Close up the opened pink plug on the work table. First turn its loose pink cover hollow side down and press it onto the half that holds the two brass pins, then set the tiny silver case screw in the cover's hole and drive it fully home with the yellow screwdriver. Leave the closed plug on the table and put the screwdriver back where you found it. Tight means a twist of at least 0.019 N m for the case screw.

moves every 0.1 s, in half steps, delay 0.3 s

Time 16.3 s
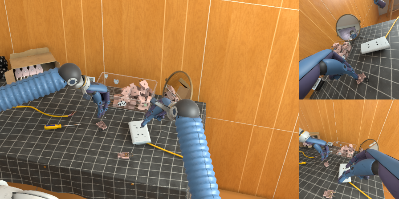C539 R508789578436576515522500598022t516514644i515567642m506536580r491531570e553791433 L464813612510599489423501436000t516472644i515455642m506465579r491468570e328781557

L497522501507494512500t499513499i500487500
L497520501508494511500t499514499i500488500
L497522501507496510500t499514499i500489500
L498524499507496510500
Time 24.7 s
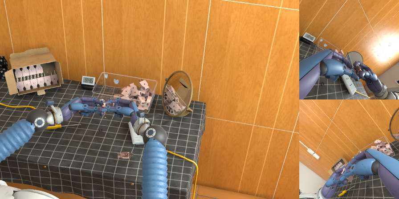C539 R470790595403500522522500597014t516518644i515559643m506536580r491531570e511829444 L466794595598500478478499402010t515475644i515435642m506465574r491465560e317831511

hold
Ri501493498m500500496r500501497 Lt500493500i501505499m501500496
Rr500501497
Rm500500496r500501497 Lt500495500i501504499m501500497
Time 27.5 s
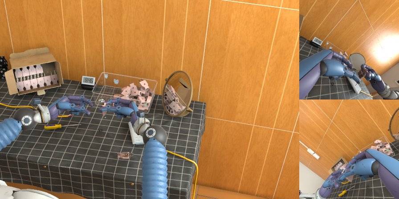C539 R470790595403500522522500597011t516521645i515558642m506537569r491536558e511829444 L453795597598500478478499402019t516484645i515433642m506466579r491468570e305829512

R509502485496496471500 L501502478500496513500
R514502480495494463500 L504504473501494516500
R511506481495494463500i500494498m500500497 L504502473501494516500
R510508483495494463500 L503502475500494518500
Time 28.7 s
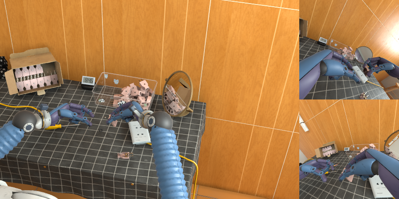C539 R476797587417554512513497599011t516521645i515558642m506537568r491536558e536810442 L455800587595526486487497401019t516484645i515433642m506466579r491468570e314837500

R507506481495494464500 L503504475500496518500e498494514
R507508481495494464500 L503502475500494518500e499492517
R507508481495492463500 L506504474500494518500e499490517
R507508481495492463500 L506504474500496518500e500488520
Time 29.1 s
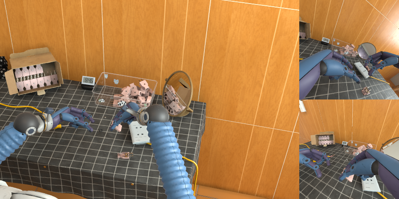C539 R479800583431572508508498600011t516521645i515558642m506537568r491536558e542802443 L456802582593537490491496400019t516484645i515433642m506466579r491468570e315837500

R507508481495494463500 L507506477501496516500e501488521
R506512483495494463500 L507508481502496514500e508494515
R503510484495494463500 L509508485501496512500e515500505
R501512485495494464500 L511512485
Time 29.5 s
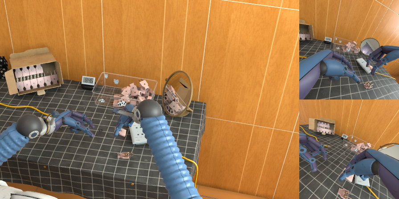C539 R482804578455589501503500600011t516521645i515558642m506537568r491536558e547796445 L457804577587550494496495400019t516484645i515433642m506466579r491468570e314835503

R499514484496494465500 L512514488501500503500
R499524484498496472500 L513518491e502500501
R499532484497498483500 L514518493e497494512
R495542487499498493500 L513518495e493492514
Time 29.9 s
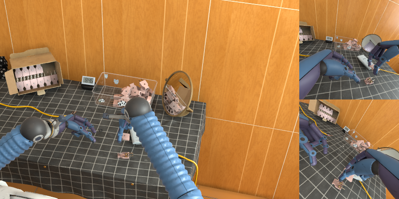C539 R485808575480598497499503600011t516521645i515558642m506537568r491536558e549791448 L459807573583556497499496400019t516484645i515433642m506466579r491468570e316835504

R492546489 L513518495e496492514
R489548490 L513516495e502496505
R488544492 L511514496e507500499
R491526496 L506508496
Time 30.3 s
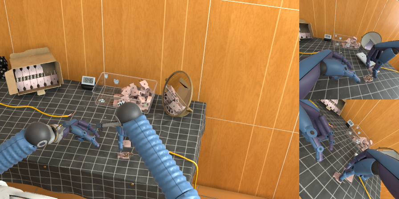C539 R486814572494600495498505600011t516521645i515558642m506537568r491536558e549792448 L462811572582557497499496400019t516484645i515433642m506466579r491468570e316835505

hold
R498498499t498507500
hold
hold
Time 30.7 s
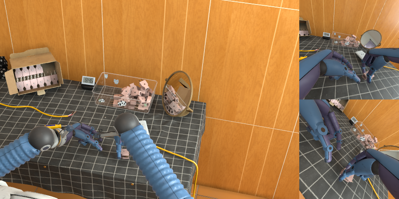C539 R484824571494600495497505600011t516521645i515558642m506537568r491536558e548795445 L465816571582557497499496400019t516484645i515433642m506466579r491468570e316834506

hold
R499502497498500499500
R501506498
R500506500
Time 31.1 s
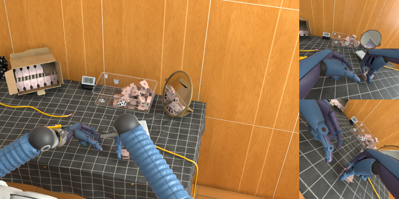C539 R484825571494600495497505600011t516521645i515558642m506537568r491536558e548795445 L465816571582557497499496400019t516484645i515433642m506466579r491468570e316834506

R498504499501500498500
hold
hold
hold
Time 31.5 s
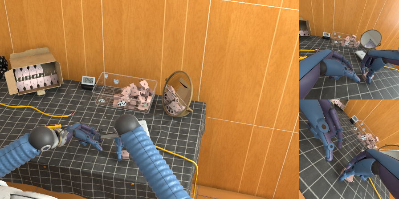C539 R484826571494600494497506600011t516521645i515558642m506537567r491536558e547795445 L465816572582557497499496400019t516484645i515433642m506466579r491468570e316835506

Rt500503500i501497499m500500499
Rt499500500i500499500m500500499
Rt500499500i500501500m500500499
Rm500500499
Rt500499500i500501500m501500500
Ri500501500m501500500
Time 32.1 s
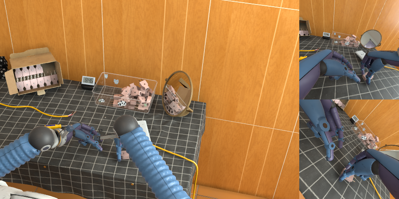C539 R484827570495600494497506600012t516521645i515558642m506537568r491536558e547795445 L465816572582557497499496400019t516484645i515433642m506466579r491468570e316834506

Rt499496500i500504500m500500499
Rm500500499
Ri500505500m500500502r500498503
Rt499499500m500498508r500497507
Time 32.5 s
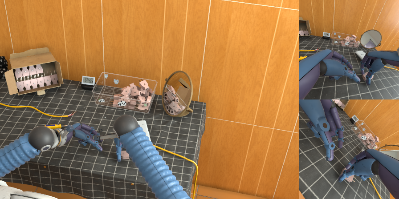C539 R484827570495600494497506600014t516519645i515560642m506537568r491536558e547795445 L465816572582557497499496400019t516484645i515433642m506466579r491468570e316834506

Rt499501500m500499506r500496508
Rr500499507
Rm501498505r500499505
Rm501498506r500500504
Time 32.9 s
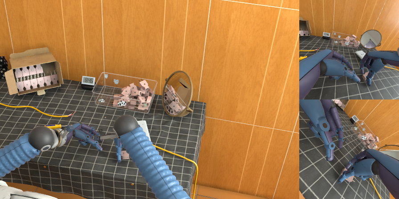C539 R484827570495600494497506600020t516516645i515565642m506537570r491533561e547795445 L465816572582557497499496400019t516484645i515433642m506466579r491468570e316834506

R498494499
R498488499m500499505
R498480499
R500472500
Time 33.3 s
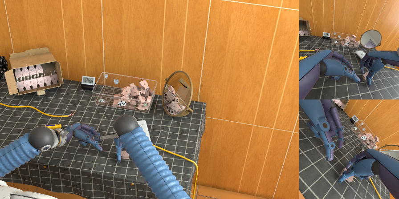C539 R484827570495600494497506600019t516516645i515566642m507535575r491531569e547795445 L465816572582557497499496400019t516484645i515433642m506466579r491468570e316834506

R506468501501498498500m500499504
R520468500502496492500m500500502
R522474501502496490500m500500502
R513484501m500500502
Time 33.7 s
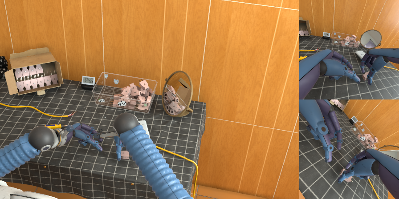C539 R484824571495600494497505600019t517516645i515566642m506535577r491532570e548795445 L465816572582557497499496400019t516484645i515433642m506466579r491468570e316835506

R503494499
hold
hold
hold
